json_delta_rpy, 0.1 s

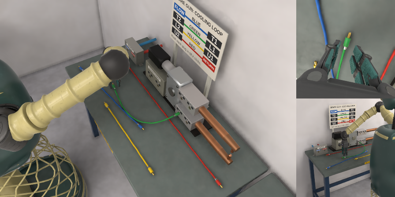R 660 48 60, 0 0 -100, 98 -20 0, 36. Camera 228 -1034 1321, 34 54 -78, 85 -52 1

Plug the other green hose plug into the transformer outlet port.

{"arm": {"position": {"x": 0.1, "y": -0.3, "z": -8.0}}}
